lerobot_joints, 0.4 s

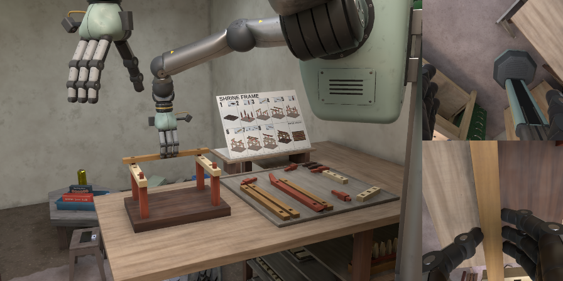R joints 92 9 -132 37 -63 35 -12, 701 -234 190, -2 2 -100, -74 67 3, 19, tips 0 -19 144, 23 17 146, 0 17 146, -23 17 146. L joints -15 137 28 122 -67 41 -121, 429 317 485, 0 0 -100, 0 -100 0, 126, tips 0 76 145, 23 -74 147, 0 -74 147, -23 -74 147. Torso joints 927. Base. Camera -62 863 559, 46 -86 -24, -89 -46 -3
{"right_j1.pos": 91.7, "right_j2.pos": 9.5, "right_j3.pos": -132.3, "right_j4.pos": 37.3, "right_j5.pos": -62.9, "right_j6.pos": 34.8, "right_j7.pos": -12.3, "right_grip.pos": 15, "right_thumb_x.pos": 0.0, "right_thumb_y.pos": -19.4, "right_thumb_z.pos": 144.1, "right_index_x.pos": 23.0, "right_index_y.pos": 16.9, "right_index_z.pos": 146.5, "right_middle_x.pos": 0.0, "right_middle_y.pos": 16.9, "right_middle_z.pos": 146.1, "right_ring_x.pos": -23.0, "right_ring_y.pos": 16.8, "right_ring_z.pos": 146.4, "left_j1.pos": -14.7, "left_j2.pos": 137.3, "left_j3.pos": 28.4, "left_j4.pos": 121.5, "left_j5.pos": -66.9, "left_j6.pos": 40.7, "left_j7.pos": -121.3, "left_grip.pos": 100, "left_thumb_x.pos": 0.0, "left_thumb_y.pos": 75.7, "left_thumb_z.pos": 144.9, "left_index_x.pos": 23.0, "left_index_y.pos": -74.1, "left_index_z.pos": 146.5, "left_middle_x.pos": 0.0, "left_middle_y.pos": -74.1, "left_middle_z.pos": 146.5, "left_ring_x.pos": -23.0, "left_ring_y.pos": -74.1, "left_ring_z.pos": 146.5, "t1.pos": 926.7, "forward.pos": 0.0, "left.pos": 0.0, "turn_left.pos": 0.0}

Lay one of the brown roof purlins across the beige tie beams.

{"right_j1.pos": 90.8, "right_j2.pos": 9.2, "right_j3.pos": -132.5, "right_j4.pos": 36.6, "right_j5.pos": -62.2, "right_j6.pos": 34.7, "right_j7.pos": -12.3, "right_grip.pos": 3, "right_thumb_x.pos": 0.0, "right_thumb_y.pos": -1.3, "right_thumb_z.pos": 137.1, "right_index_x.pos": 23.0, "right_index_y.pos": 5.9, "right_index_z.pos": 142.6, "right_middle_x.pos": 0.0, "right_middle_y.pos": 7.1, "right_middle_z.pos": 143.0, "right_ring_x.pos": -23.0, "right_ring_y.pos": 5.9, "right_ring_z.pos": 142.5, "left_j1.pos": -14.7, "left_j2.pos": 137.3, "left_j3.pos": 28.4, "left_j4.pos": 121.5, "left_j5.pos": -66.9, "left_j6.pos": 40.7, "left_j7.pos": -121.3, "left_grip.pos": 100, "left_thumb_x.pos": 0.0, "left_thumb_y.pos": 75.8, "left_thumb_z.pos": 144.9, "left_index_x.pos": 23.0, "left_index_y.pos": -74.1, "left_index_z.pos": 146.5, "left_middle_x.pos": 0.0, "left_middle_y.pos": -74.1, "left_middle_z.pos": 146.5, "left_ring_x.pos": -23.0, "left_ring_y.pos": -74.1, "left_ring_z.pos": 146.5, "t1.pos": 926.7, "forward.pos": 0.1, "left.pos": 0.0, "turn_left.pos": 0.0}
